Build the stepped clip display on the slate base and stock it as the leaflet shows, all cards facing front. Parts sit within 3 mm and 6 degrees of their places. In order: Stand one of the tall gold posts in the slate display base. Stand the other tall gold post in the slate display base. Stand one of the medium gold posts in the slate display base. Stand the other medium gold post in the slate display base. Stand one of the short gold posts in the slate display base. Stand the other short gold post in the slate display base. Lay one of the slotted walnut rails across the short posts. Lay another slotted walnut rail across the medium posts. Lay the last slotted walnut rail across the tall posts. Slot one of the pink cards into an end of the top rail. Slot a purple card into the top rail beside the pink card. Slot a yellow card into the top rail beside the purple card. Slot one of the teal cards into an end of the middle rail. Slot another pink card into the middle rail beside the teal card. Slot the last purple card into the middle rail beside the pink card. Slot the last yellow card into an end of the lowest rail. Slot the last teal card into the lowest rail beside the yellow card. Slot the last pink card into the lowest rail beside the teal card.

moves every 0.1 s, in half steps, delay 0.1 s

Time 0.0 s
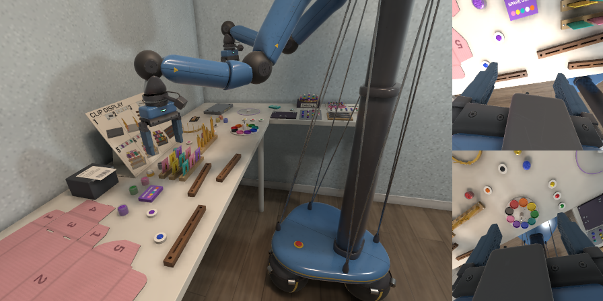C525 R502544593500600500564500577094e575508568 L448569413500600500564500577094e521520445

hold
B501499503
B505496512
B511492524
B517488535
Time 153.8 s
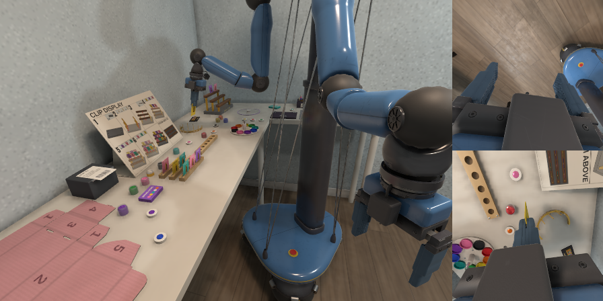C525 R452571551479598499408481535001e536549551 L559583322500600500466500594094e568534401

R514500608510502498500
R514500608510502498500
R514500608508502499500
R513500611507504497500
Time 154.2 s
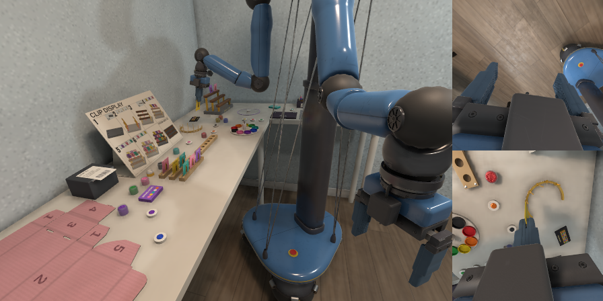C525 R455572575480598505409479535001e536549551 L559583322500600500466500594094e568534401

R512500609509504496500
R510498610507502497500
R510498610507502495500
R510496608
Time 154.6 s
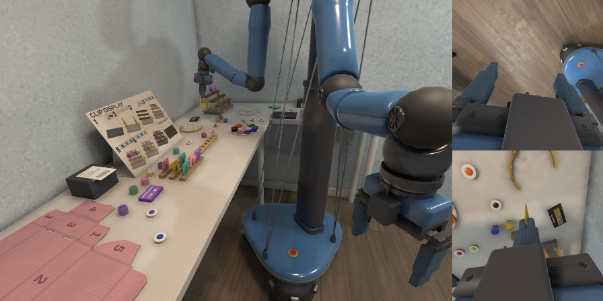C525 R458571598482598510409479536001e530548555 L559583322500600500466500594094e568534401

R507496607502502493500
R507496607498502490500
R505496607499502492500
R505494607502502493500
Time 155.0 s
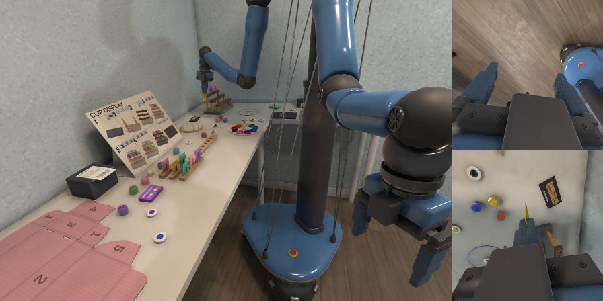C525 R459571622487599511408484537001e520546566 L559583322500600500466500594094e568534401

R504492606499502492500
R504492604495502491500
R503490602487502490500
R500488601484502487500
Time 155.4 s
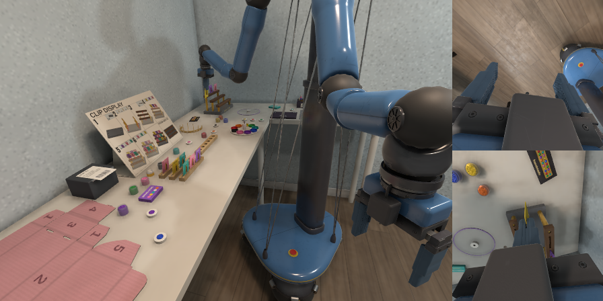C525 R460570645493599508408490538001e511539582 L559583322500600500466500594094e568534401

R498486600489500489500
R497490593496500495500
R500498571
R498506544
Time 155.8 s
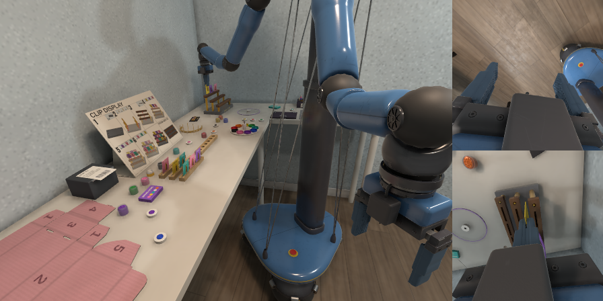C525 R460567667501600499408501539001e503525602 L559583322500600500466500594094e568534401

R497506520
hold
hold
hold
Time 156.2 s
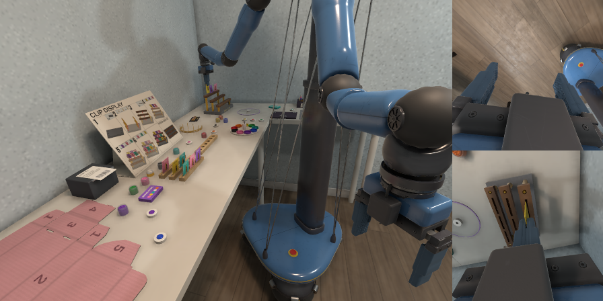C525 R460568673500600500408500539001e502521606 L559583322500600500466500594094e568534401

hold
R500504500
R500510500
R500512500
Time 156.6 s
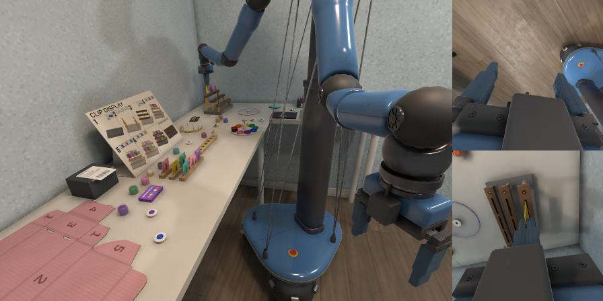C525 R460569673500600500408500539001e502521606 L559583322500600500466500594094e568534401

R500510500
R500510500
R500512500
R500510500
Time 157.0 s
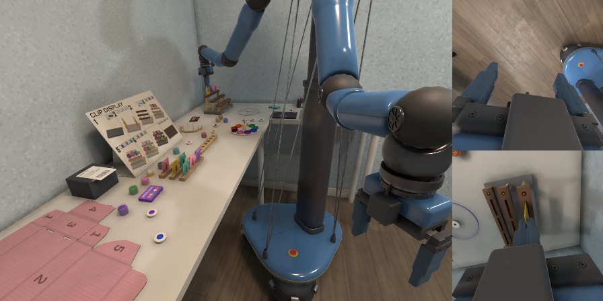C525 R460571673500600500408500539001e502522605 L559583322500600500466500594094e568534401

R500508500500500500510
R500506500500500500507
hold
hold
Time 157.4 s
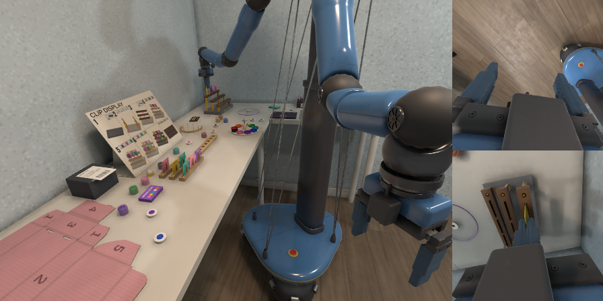C525 R460573673500600500408500539007e502522605 L559583322500600500466500594094e568534401

hold
hold
hold
hold
R494498502
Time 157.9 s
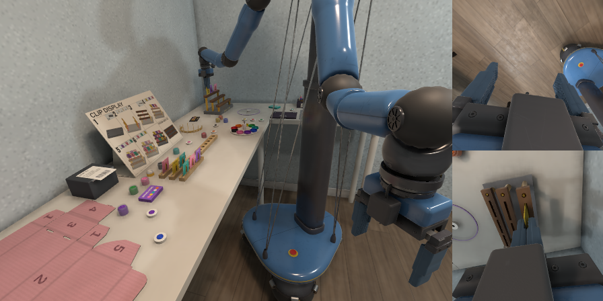C525 R460573673500600500408500539005e502522605 L559583322500600500466500594094e568534401

R491498505
R491500505
R494500502
hold
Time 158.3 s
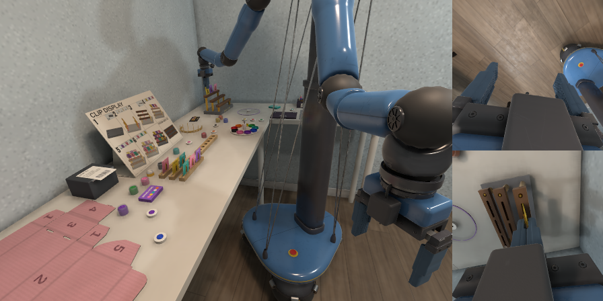C525 R458573674500600500408500539005e501520606 L559583322500600500466500594094e568534401

hold
R504500499
R507500497
R507500497
R507498497
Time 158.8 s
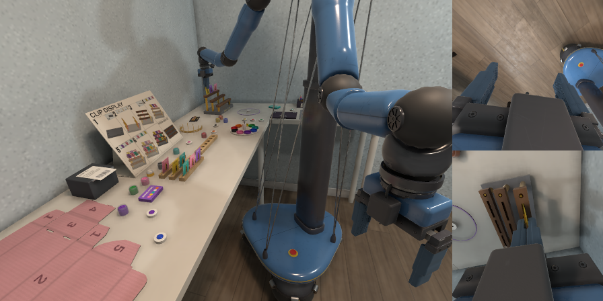C525 R459573673500600500408500539005e501521606 L559583322500600500466500594094e568534401

R506500498
R504500499
R502500499
R502494499500502500515
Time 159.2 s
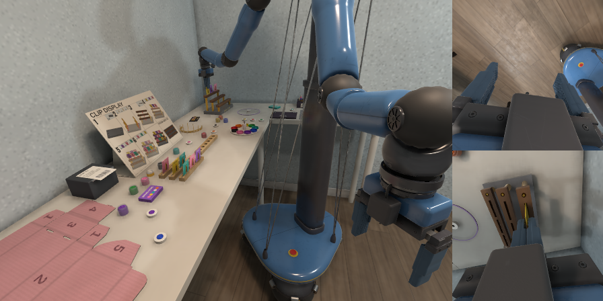C525 R460573673500600500408500539005e502522605 L559583322500600500466500594094e568534401

R500470496
R499448487
R496464452501498502500
R494492417503498503500
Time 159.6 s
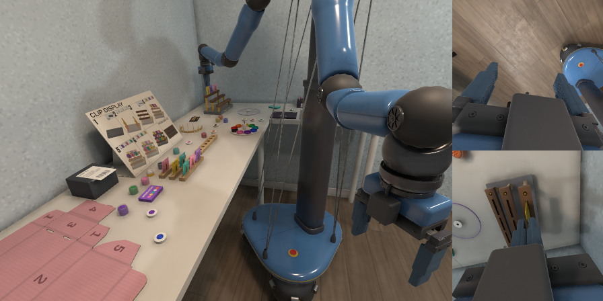C525 R460567672500600500408500540012e502522605 L559583322500600500466500594094e568534401

R490510401509498507500
R489514399513498510500
R491516398509498507500
R491516398504500505500
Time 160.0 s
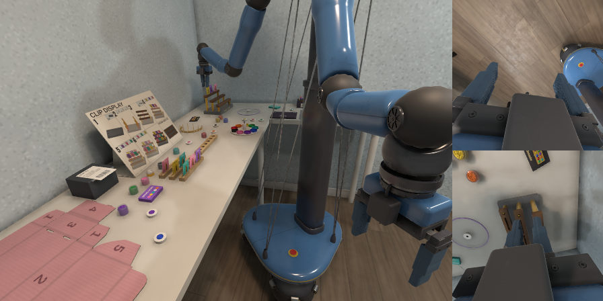C525 R458567652495600507408493539020e507535588 L559583322500600500466500594094e568534401

R490516401502500506500
R490516401504498509500
R489516399
R490514397497498503503
